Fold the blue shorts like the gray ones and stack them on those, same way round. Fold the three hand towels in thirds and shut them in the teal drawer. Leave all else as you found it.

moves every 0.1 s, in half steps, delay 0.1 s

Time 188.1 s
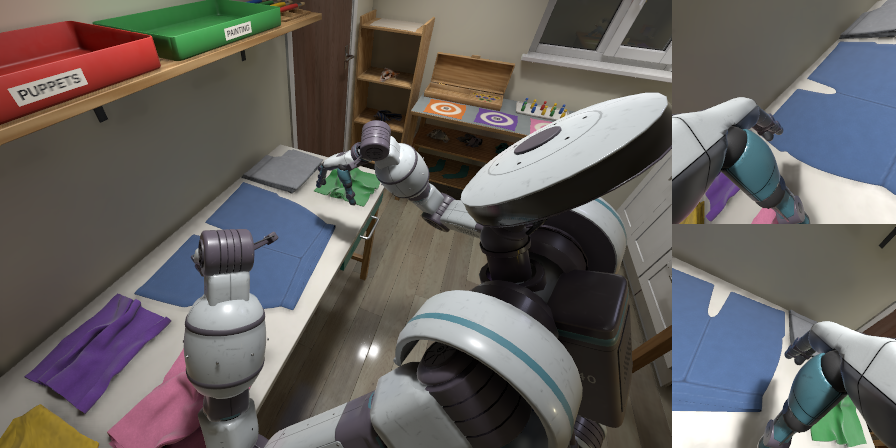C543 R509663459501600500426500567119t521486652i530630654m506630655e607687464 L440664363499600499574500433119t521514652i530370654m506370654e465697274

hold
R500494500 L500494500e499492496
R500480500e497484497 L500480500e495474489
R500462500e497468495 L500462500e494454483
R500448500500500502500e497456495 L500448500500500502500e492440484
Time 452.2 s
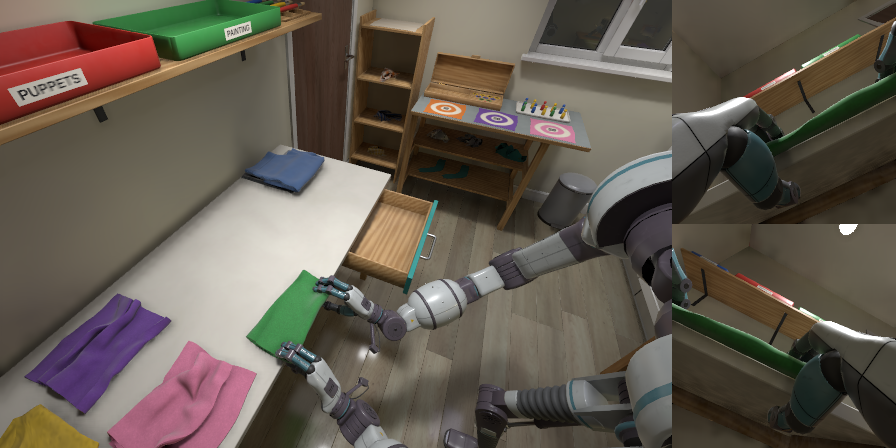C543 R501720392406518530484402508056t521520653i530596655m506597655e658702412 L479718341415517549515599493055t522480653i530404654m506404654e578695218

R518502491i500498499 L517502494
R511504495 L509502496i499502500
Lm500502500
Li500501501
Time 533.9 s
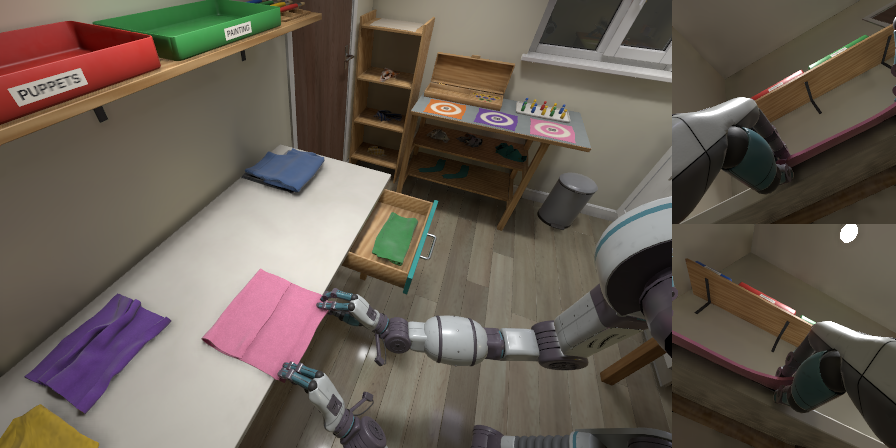C543 R503714381406517530485401507000t521548654i532567656m505563654e667710350 L480713330414517549516599493000t519455653i526434654m505436654e581706203

Ri497470486 Lt506464484i501524489
hold
Lt506463484
Lm502512494
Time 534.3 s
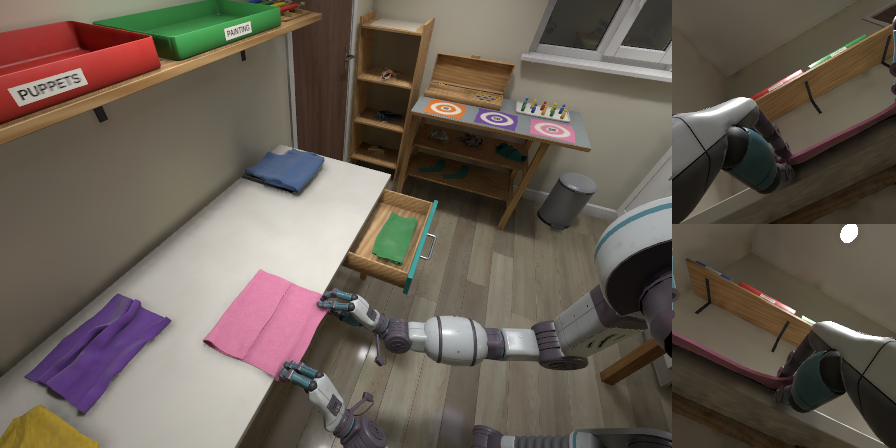C543 R503714381406517530484401507000t520548654i531568656m504563654e667710350 L480714330414517549516598493000t521454653i532435654m505436654e581706203

hold
Re495504472
Re491508449
Re489510441
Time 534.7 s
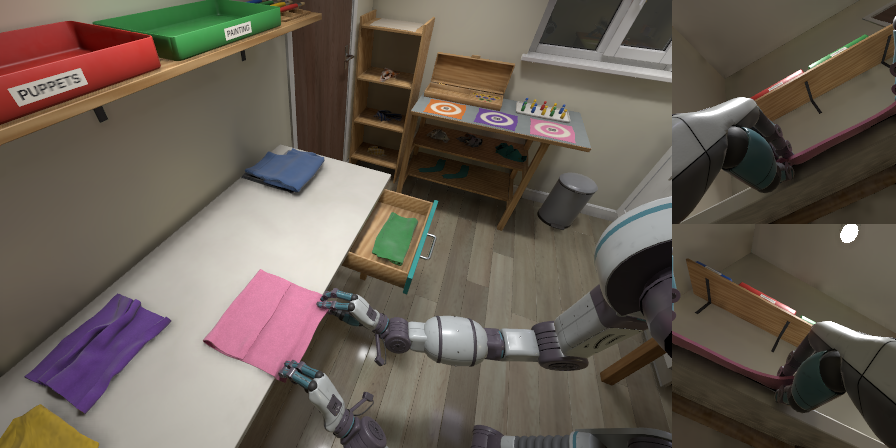C543 R503714381406517530484401507000t520548654i531568656m504563654e666710349 L480714330414517549516598493000t521453653i533435654m508436654e581706203

Re488508443
R499506502e485506442
Re483504442
Re482504445
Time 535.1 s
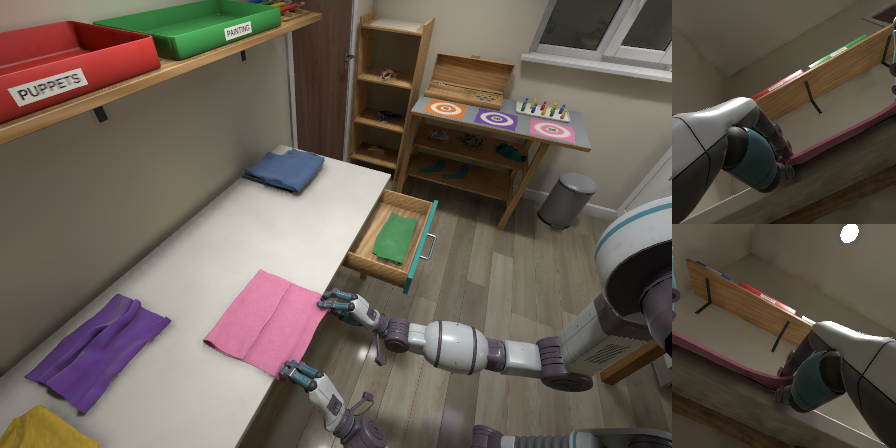C543 R503714381406517530484401507000t520548654i531568656m504563654e664712337 L480713330414517549516598493000t521453653i533435654m508436654e581706203

R502504501e491502455 L504498499
R510498498499500496500e507500471 L513494495500500498500
R519494493499500494500 L520492491499500496500
R526490489 L526490489499500494500
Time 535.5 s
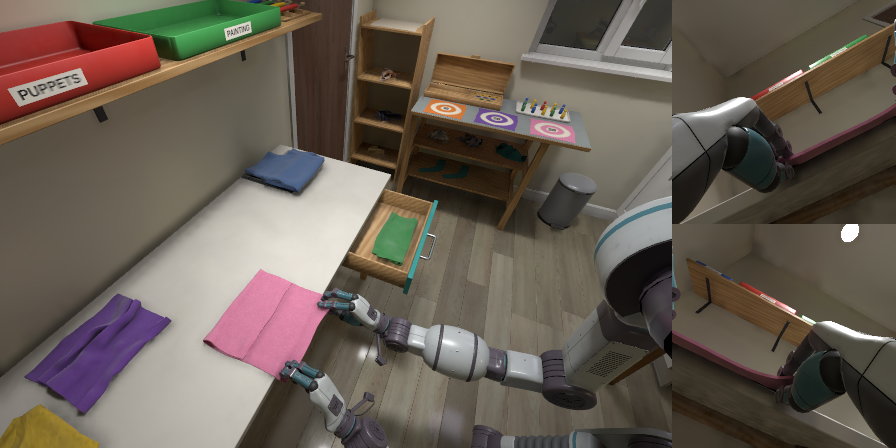C543 R503714381406518529483402507000t520548654i531567656m504563654e662712328 L481713330415518549516598493000t521453653i533435654m508436654e582706202

R532488488497500495500 L530486486496500493500
R537488484495500487500 L537488482495500489500e554500476
R543486481492500484500 L543488481494500485500
R548486479492500484500 L548488479494500483500
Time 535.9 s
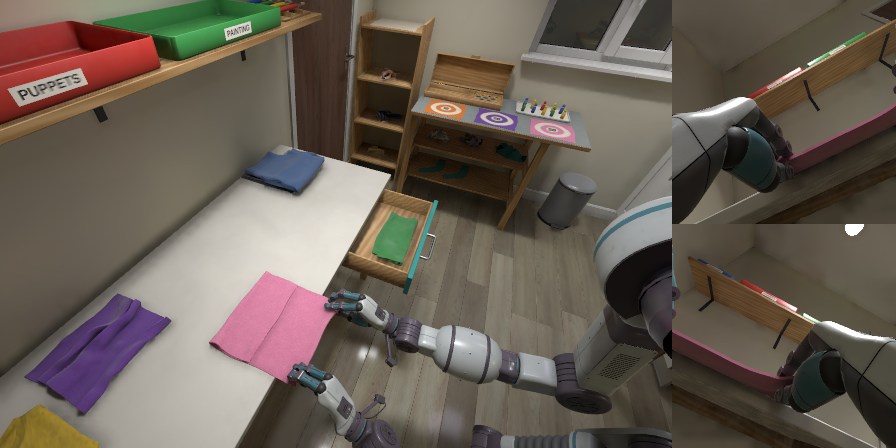C543 R511712378408526529476404510000t520548654i531567656m504563654e674710324 L488711327416526548524597490000t521453653i533435654m508436654e593707196

R545488482494500483500 L545488480491500482500
R533488485494500483500 L533486485491500482500
R516482492491500482500 L516482492491500482500t505464483i496523489
R501478498490500478500 L501478498490500478500
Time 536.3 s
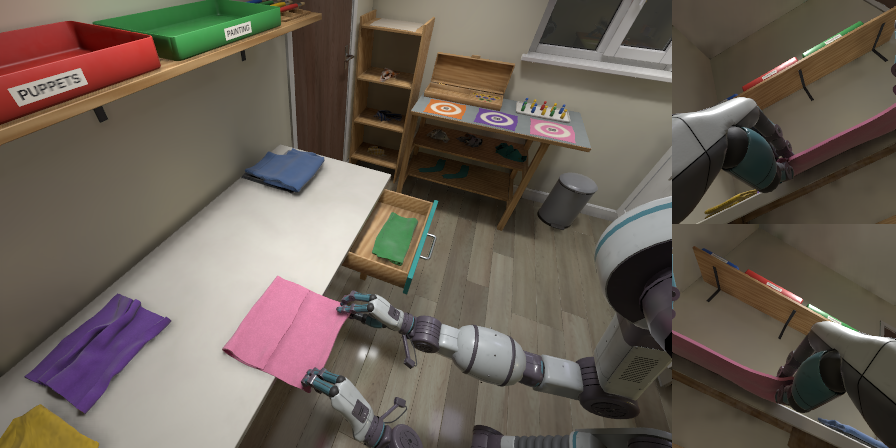C543 R519710374412539527464408516000t520548654i531567656m504562654e683707322 L496709323421540546536592484000t521453653i533435654m508436654e608707195

R492472502490500476500 L492472502490498478500
R489468505490500478500 L489466505493498479500i498524489
R487466507491500480500 L487462505493500481500
R485466506493500481500 L483464506493502481500e411496465
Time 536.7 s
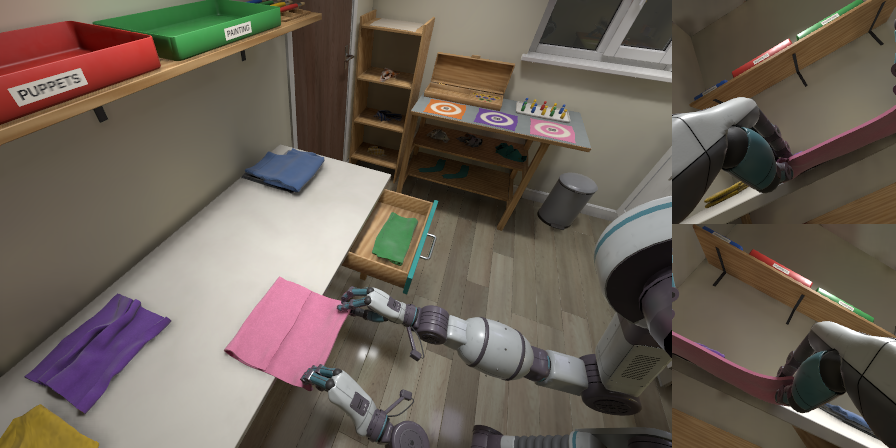C543 R518705375419554524450416522000t520548654i531567656m504562654e682708326 L495703324427554543550584479000t520454653i530435654m508436654e614709203

R479462507492500477500e469510547 L477464508490500476500
R471454509489500472500e452512564 L472458511487500472500t506463483i499524488
R467452515486500469500e433510585 L467454517486502469500
R463456518485498467500e419506603 L463456518485502465500m499513493
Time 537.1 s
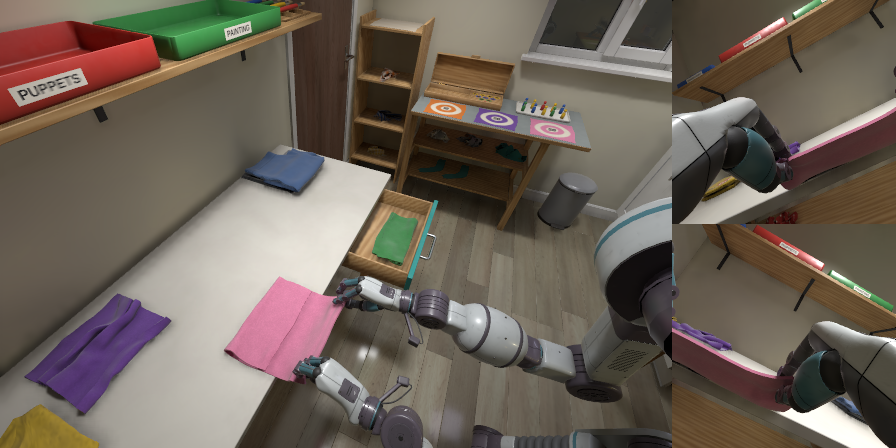C543 R513697376430569519436428528000t520548654i531567656m504562654e672710338 L491695325438568538563573473000t520454653i530435654m508436654e588706198

R456458522485498465500e399504604 L455456520484502463500
R450456521485500465500e379498591 L450458523483500465500
R446466522485500465500e369492577 L444466525483500465500
R444476525485498465500 L444474525485502465500
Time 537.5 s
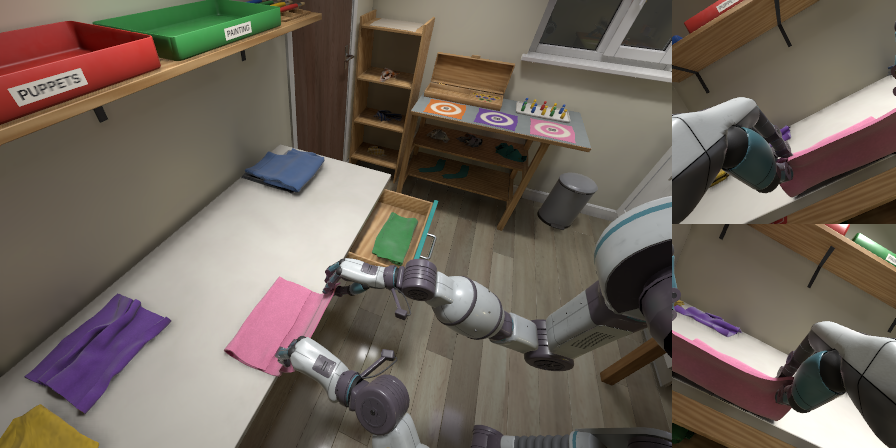C543 R504689381449585511422449535000t520548654i531567656m504562654e649710357 L482688329457585530578552466000t520454653i531436654m506437654e562702208

R440488526485498465500 L442486525485502465500
R439496526487500464500 L439496528485500465500
R436504525487500464500 L437504528485500465500
R434506525485500467500 L435506527485500465500
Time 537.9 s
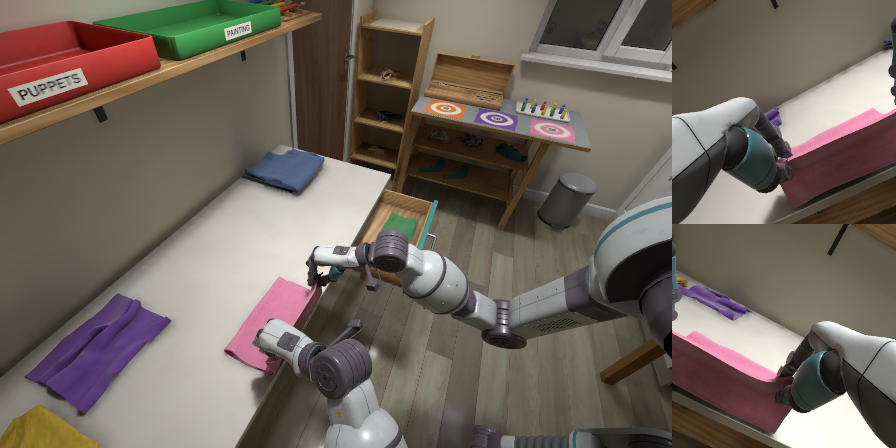C543 R493688386472596501412474539000t520548654i531566656m504562654e623704368 L471686334480596520588527461000t520454653i531436654m506437654e544695223

R438510524485500467500e395450551 L438510524485500467500
R442514523485500467500e409442564 L442512525485500467500
R449518525488500468500e416444552 L448518524486500469500
R452522523486500470500e420450527 L452522521488500470500m501513494
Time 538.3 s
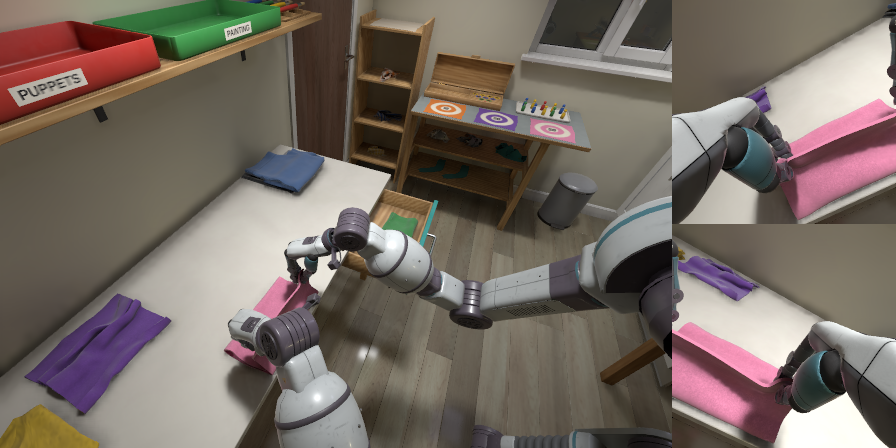C543 R483690389493599492408497540000t520548654i531566656m504562654e607696376 L460689338501599511591503460000t520454653i531436654m506437654e534689234

R455530518486500470500 L455532518489500472500
R457532517489500472500 L457534517487500472500e450450538
R462536514489498472500e439450522 L463536518487500472500t506462483e443440527
R466532513489500472500e446446532 L468532512487500472500e444438523
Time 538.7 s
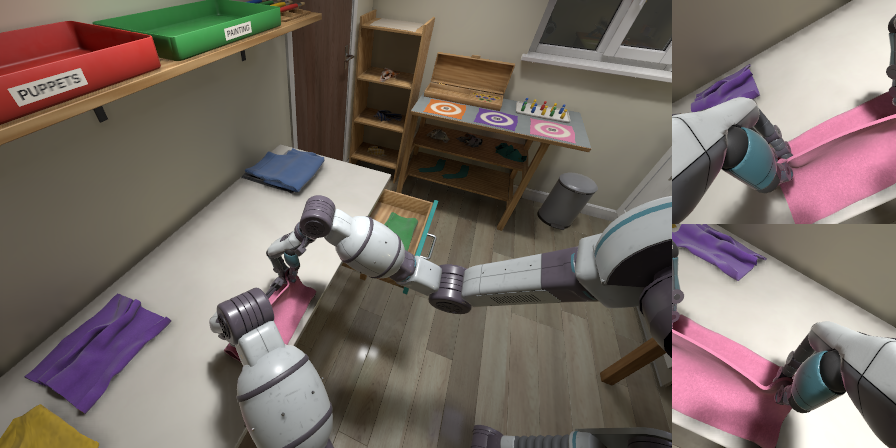C543 R474696393515597482410521539000t520548654i531566656m504562654e591686380 L452695342523597501589479460000t520454653i531436654m505437655e524680245

R474526513490500476500e455452524 L475526508490500476500i498523489e456448522
R482522509491500482500e461464510 L481522507493500481500e468460521
R487518505492500484500e467468506 L485516506494498483500e474464521
R489512505494500485500e471468509 L488512503494498485500i499524489m502513493e478466520
